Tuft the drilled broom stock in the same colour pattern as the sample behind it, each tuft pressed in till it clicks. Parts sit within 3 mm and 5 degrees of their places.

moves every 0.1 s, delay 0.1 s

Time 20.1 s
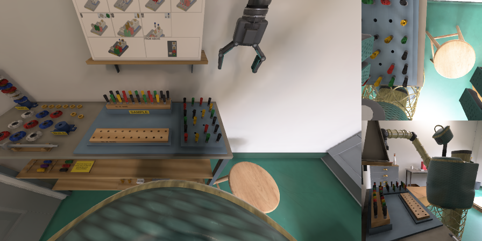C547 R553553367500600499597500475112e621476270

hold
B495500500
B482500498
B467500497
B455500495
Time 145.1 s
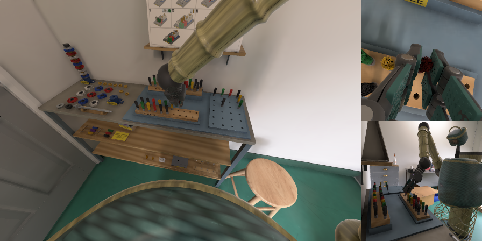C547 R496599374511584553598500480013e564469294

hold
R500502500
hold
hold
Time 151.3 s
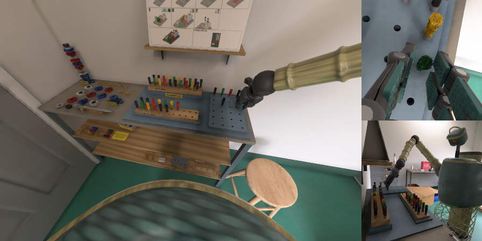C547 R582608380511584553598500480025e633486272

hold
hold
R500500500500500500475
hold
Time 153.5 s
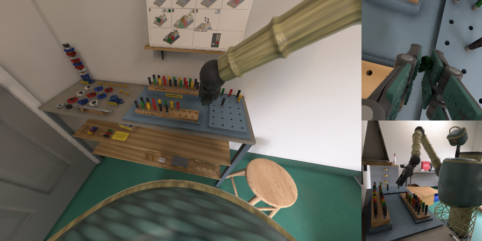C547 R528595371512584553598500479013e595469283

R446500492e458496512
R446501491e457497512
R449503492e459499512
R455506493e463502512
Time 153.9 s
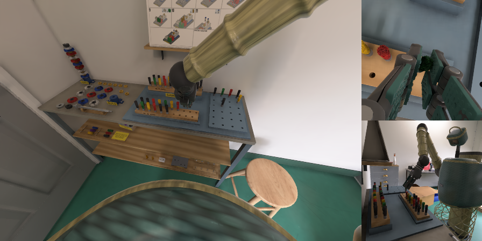C547 R505595368511584553598500479013e575467289

R469509495
R482509497
R492508498
R497506499
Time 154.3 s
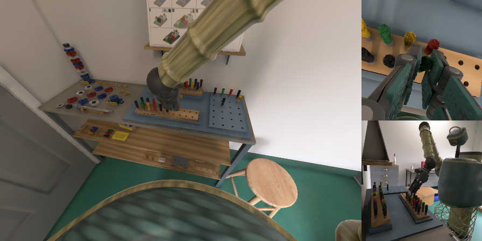C547 R490598365511584553598500479013e562468293

R499504500
R500502500
R500501500
hold
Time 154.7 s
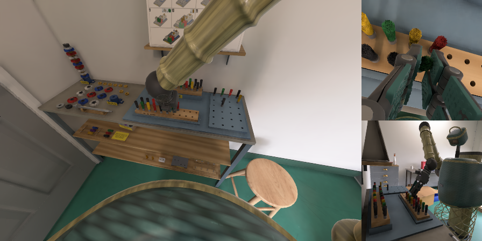C547 R489600365511584553598500480013e560469294

hold
hold
R500504500
R500508501
R499509501
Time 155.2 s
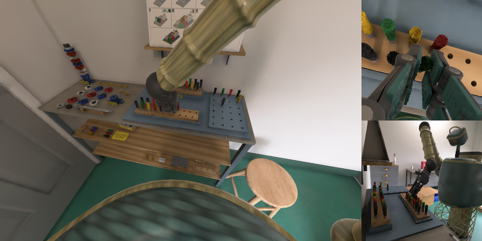C547 R489602365511584553598500480013e560469294

R499508500
R500506499
R500505500
hold
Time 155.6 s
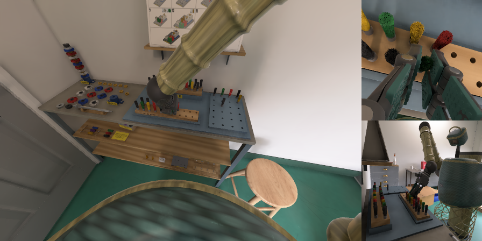C547 R489605365511584554598500480013e558470296

hold
R500500500
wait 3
R500506500e500504505
R500511500
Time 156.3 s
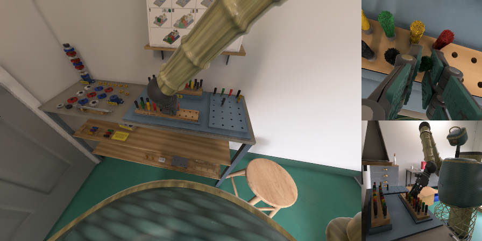C547 R489605365511584554598500480013e557470296

R500512500
R500513500
hold
R500514501
hold
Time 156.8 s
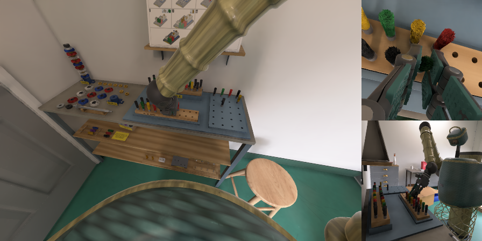C547 R489606366511583555598500480013e556470297

hold
R501507501
R501501501497500500510
R500500500498500500507
R500499500
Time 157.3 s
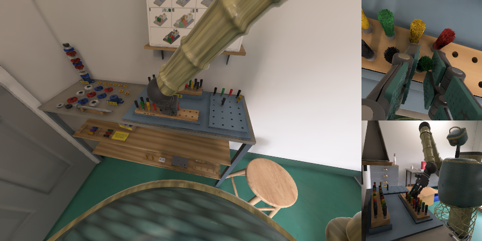C547 R489605365511584553598500479022e557470296

hold
hold
hold
R499490500
R500479500e512494491
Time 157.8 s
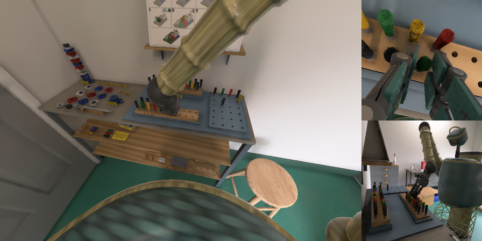C547 R489605365511584553598500480020e557470296

R502465501e521491485
R508457503500500500514e527490481
R522463509e535493483
R537475515e541499488
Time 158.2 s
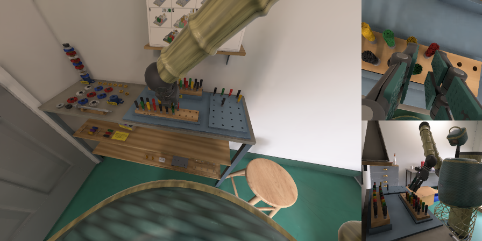C547 R490592366511584553598500480026e566467290

R547489520e542504493
R549498521e540507496
R549503521e538509497
R550505521e536510498
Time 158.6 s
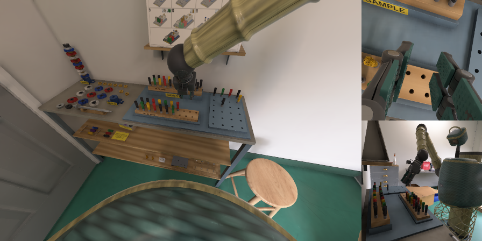C547 R509585374511584553598500480034e584468287

R550505521e535511497
R549505520e534512497
R549506520e533513497
R549506520e532513496
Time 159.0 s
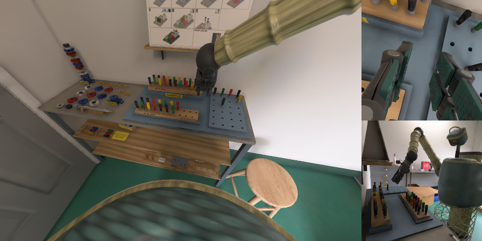C547 R531588383511584553598500480034e600473286

R549506521e531515496
R548505522e529515497
R542507523e524515501
R534507523e517514504
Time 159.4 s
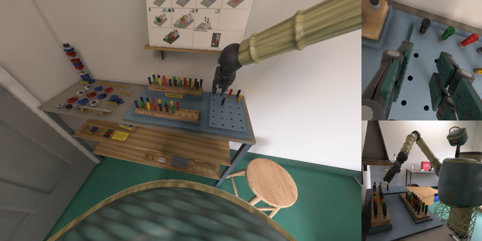C547 R554591394511584553598500480034e617481285

R521507519e508510507
R508505515e501506509
R501503511e498504508
R500503506
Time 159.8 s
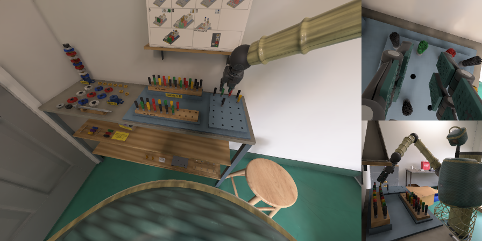C547 R562594401511584553598500480034e619485287

R500501503
R500500502
hold
hold
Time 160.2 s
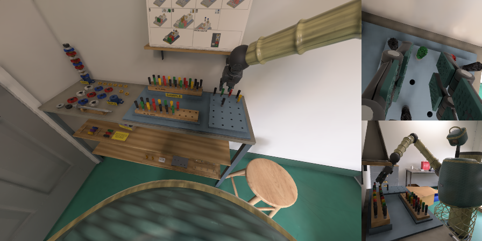C547 R563594403511584553598500480034e619485289

hold
R501511505500500500491
R502524511
R503531514e497514521
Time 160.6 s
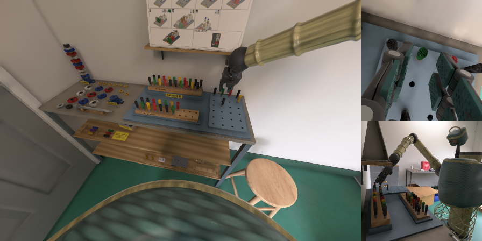C547 R563598405511584553598500480027e618486290

R502528513e498515519
R502518508e498510513
R500508504
R500502501
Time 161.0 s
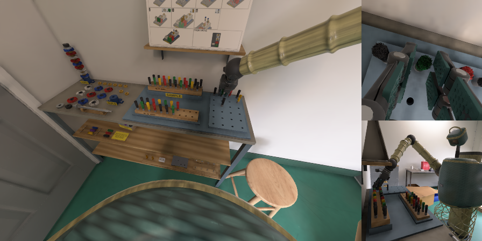C547 R564608409511584553598500480025e617492298

hold
hold
R499500499500500500475
hold
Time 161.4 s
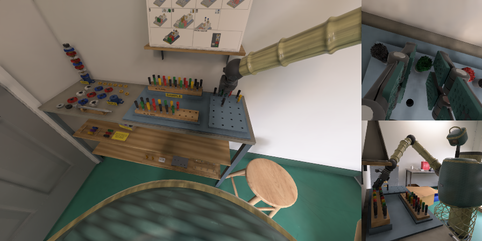C547 R564608409511584553598500480025e617492298

hold
hold
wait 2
R500491500
R499483498
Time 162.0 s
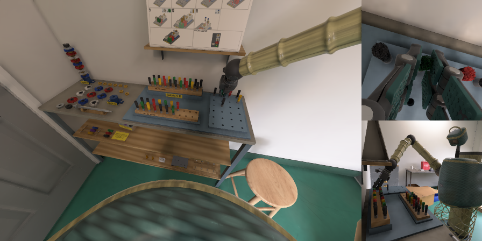C547 R564608409511584553598500480013e617492298

R496477485e504488483
R491478472e504484477
R481482465e496481479
R469489465e487481486
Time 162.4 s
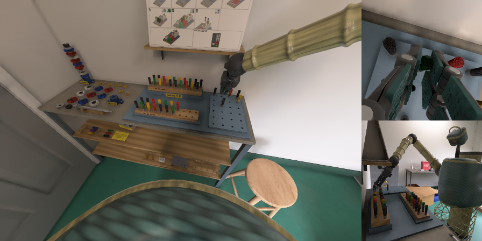C547 R562600403511584553598500480013e618487291

R460494469e479483495
R456498474e474486501
R453499477e470487506
R452501480e468489508
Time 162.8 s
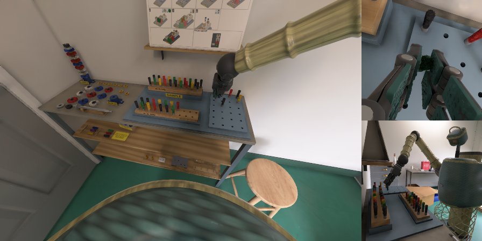C547 R547596389511584553598500480013e609479288

R452501481e467490509
R452501481e466491509
R453501482e465492508
R454502482e464493508
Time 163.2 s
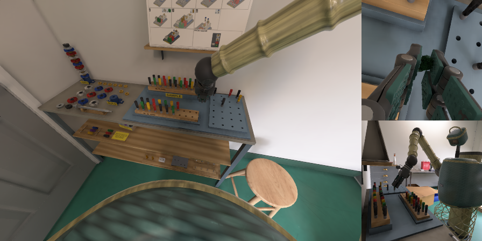C547 R526597380511584553598500480013e595474291

R458503484e468495507
R466504487e474497507
R477505491e481499505
R486504494e488500504
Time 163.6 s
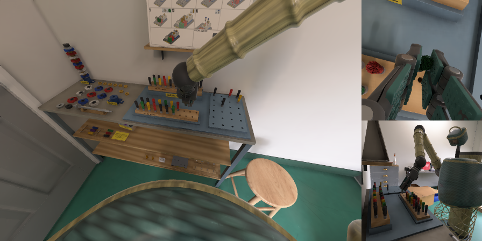C547 R508598373512584553598500480013e580472294

R492503496e494501503
R496503498
R498503500
R499502500
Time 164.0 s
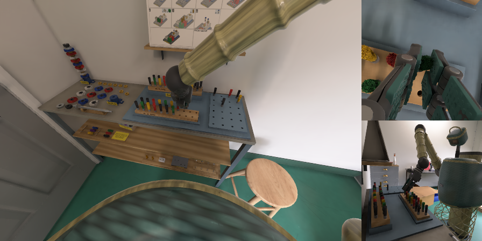C547 R504600371511584553598500480013e576472296

hold
hold
hold
R499504500
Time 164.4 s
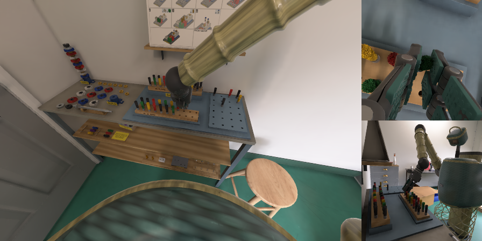C547 R503600371511584553598500480013e576472296

R499508500
R500509500
R500508500
R500507500
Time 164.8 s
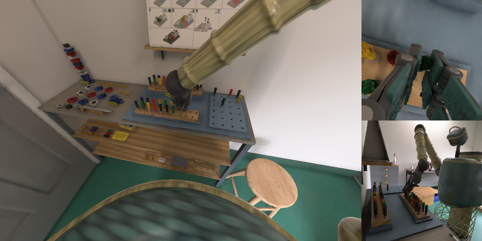C547 R503604371511584553598500480013e574473298

R500505500
R500502500
hold
hold
R500506500
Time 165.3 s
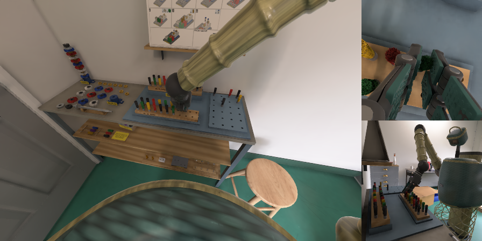C547 R503605371511584553598500480013e573473299

R500510500
R500512500e498506508
R500513500
hold
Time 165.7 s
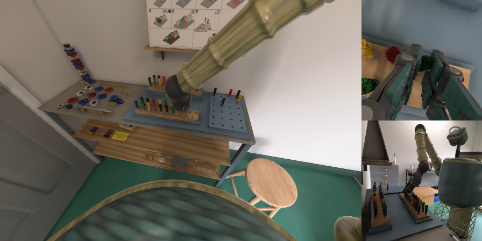C547 R503606372511583555598500480013e572474299

hold
R500506501
R500501501498500500510
R500500501499500500507
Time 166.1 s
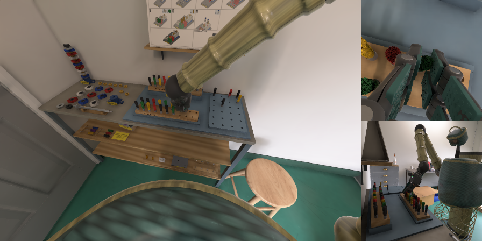C547 R503606372511583554598500480013e573474299

hold
hold
hold
hold
R500491500
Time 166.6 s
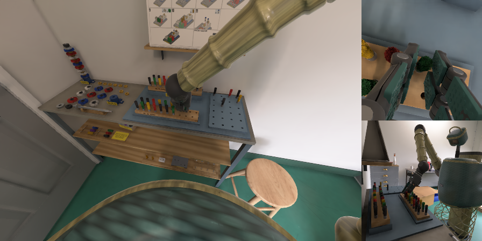C547 R503606371511584554598500480020e573473299

R500480500
R501466500e516491483
R505459501500500500514e523491480
R520463506e532494479
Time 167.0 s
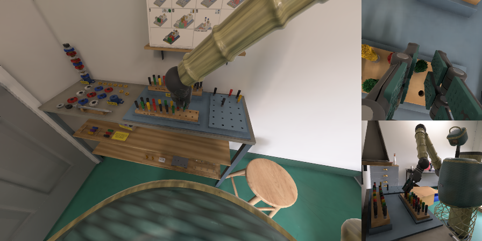C547 R504597372511584554598500480020e576471294

R535474510e538499482
R545487514e540505486
R548497516e539508490
R548503516e537510492
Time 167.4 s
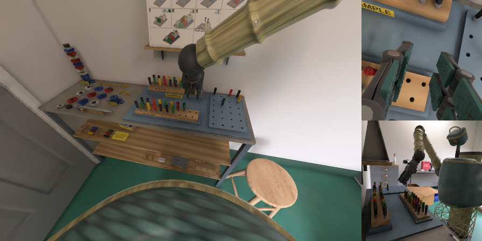C547 R517585376511584553598500480034e592470286

R549505515e535511492
R549506515e534512492
R549505515e533513492
R549505515e533514492
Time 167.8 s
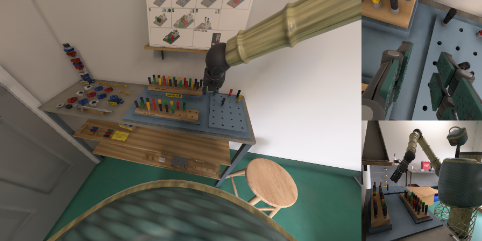C547 R541588383511584553598500480034e612477282

R549505515e531514492
R548506516e529515492
R546507517e526516494
R539507519e520515498
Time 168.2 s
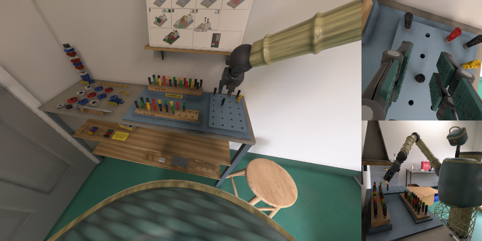C547 R560590390511584553598500480034e623482280

R530507519e514513503
R518506516
R507505513
R501503509
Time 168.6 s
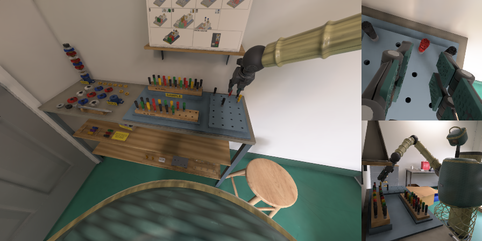C547 R574593397511584553598500480034e629488280

R499502506
R500501503
R500500502
hold
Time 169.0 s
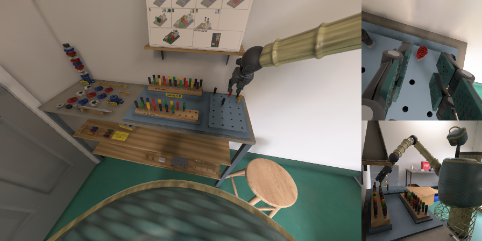C547 R574594400511584553598500480034e628489283

R499500500
hold
hold
R501512505500500500491
R502524511
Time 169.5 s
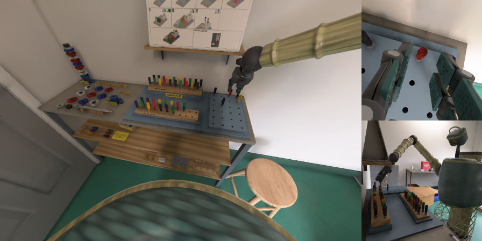C547 R574594401511584553598500480034e628489283

R503531514e499515521
R503528512
R502518508
R500508504500500500500
